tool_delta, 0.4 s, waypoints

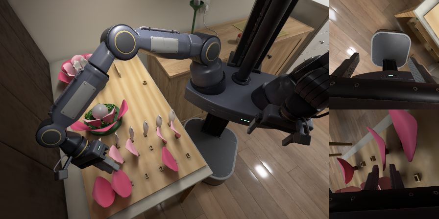R -170 580 173, 58 79 -20, -81 58 -9, 21. L 345 480 251, 0 100 0, -92 0 38, 100. Base. Camera 684, 1 80 59, 100 -2 0

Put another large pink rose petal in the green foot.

R500500523500500500497 B500500500
